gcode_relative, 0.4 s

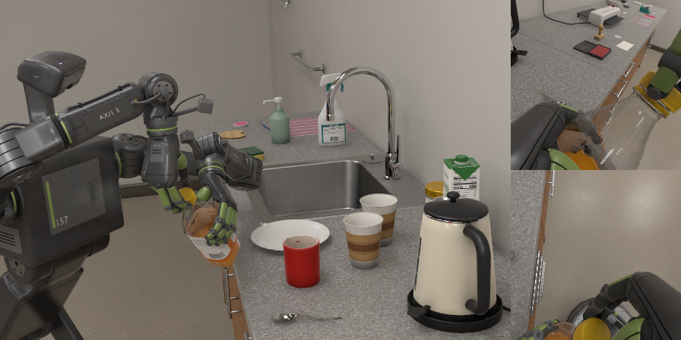R 466 -1 247, -9 55 -83, 21 -80 -56, 30, tips 6 24 123, 26 66 125, 10 71 125, -10 43 56, -22 42 51. L 451 44 149, -7 -71 -70, -100 3 7, 48, tips 13 -14 124, 22 -79 125, 4 -75 130, -12 -81 122, -27 -86 110. Camera 1398 -938 696, -60 75 -29, 79 61 -7

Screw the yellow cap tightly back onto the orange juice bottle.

T1 G91 G1 X0.0 Y-0.8 Z-0.3 A-2.3 B8.0 C-12.2 S14.6
T1 M100 (thumb) 3.5 0.7 -0.7
T1 M100 (middle) 0.1 0.8 0.1
T2 G91 G1 X-0.1 Y-0.3 Z0.0 A0.0 B0.0 C0.0 S33.5
